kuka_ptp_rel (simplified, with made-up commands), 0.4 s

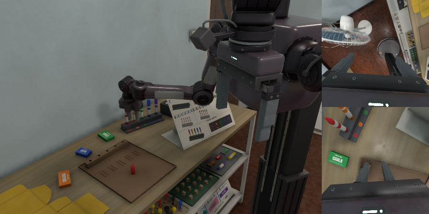R joints 2 18 24 86 29 -100 76, 379 -536 958, -13 -15 -98, -76 65 0, 33. L joints -2 144 19 105 -84 55 119, 397 345 1416, 0 0 -100, 0 -100 0, 110. Torso joints 923. Base. Camera 670 701 1647, -30 -84 -44, -94 34 -1

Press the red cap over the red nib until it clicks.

R: PTP_REL {A1 -2.07, A2 -4.08, A3 -14.55, A4 4.00, A5 1.03, A6 2.67, A7 3.98}
L: PTP_REL {A1 -0.10, A2 0.05, A3 0.04, A4 -0.07, A5 0.03, A6 0.01, A7 0.02}
